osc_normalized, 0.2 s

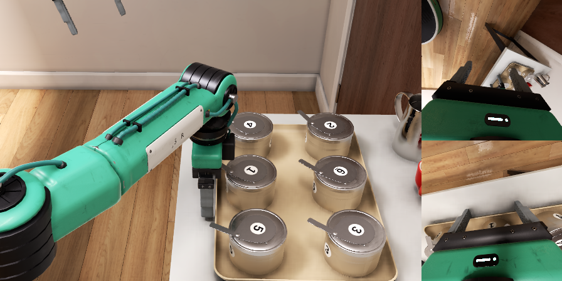R 531 -567 21, 1 1 -100, 72 70 1, 104. L 559 -225 220, 14 -30 -94, 86 -44 27, 90. Camera 74 -1050 663, 54 56 -63, 72 -69 0

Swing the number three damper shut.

[-0.055, 0.059, 0.195, 0.000, 0.000, 0.000, -0.88, 0.000, 0.000, 0.000, 0.000, 0.000, 0.000, -0.63]
